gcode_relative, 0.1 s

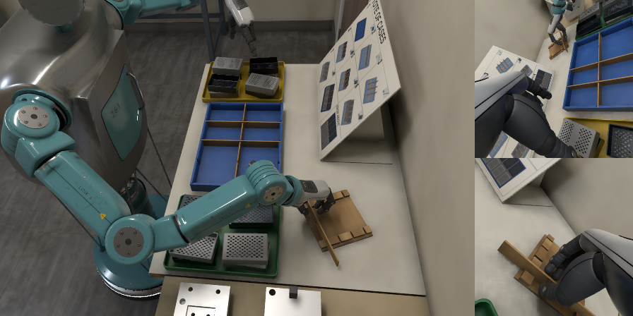R 653 -212 31, 7 3 -100, 92 39 8, 16, tips 15 31 124, 21 62 125, 4 62 125. L 450 243 191, 0 0 -100, -64 76 0, 72, tips 15 12 123, 16 -105 124, 6 -44 74. Base. Camera 593 -716 826, -13 63 -76, 99 11 -8

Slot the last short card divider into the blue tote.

T1 G91 G1 X0.1 Y-0.2 Z-0.8 A0.0 B0.0 C0.0 S16.0
T2 G91 G1 X0.0 Y0.0 Z0.0 A0.0 B0.0 C0.0 S71.8
